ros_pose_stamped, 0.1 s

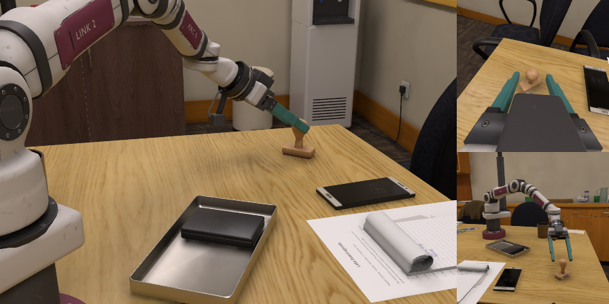R 683 50 72, 68 -40 -62, -50 -86 0, 57. Camera -250 -437 428, 77 53 -37, 56 -83 -1
pose: {position: {x: 0.6825, y: 0.0503, z: 0.0725}, orientation: {x: 0.870, y: -0.233, z: 0.420, w: 0.115}}
gripper: {position: 0.0570}

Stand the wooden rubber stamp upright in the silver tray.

pose: {position: {x: 0.6948, y: 0.0437, z: 0.0614}, orientation: {x: 0.868, y: -0.233, z: 0.424, w: 0.116}}
gripper: {position: 0.0460}
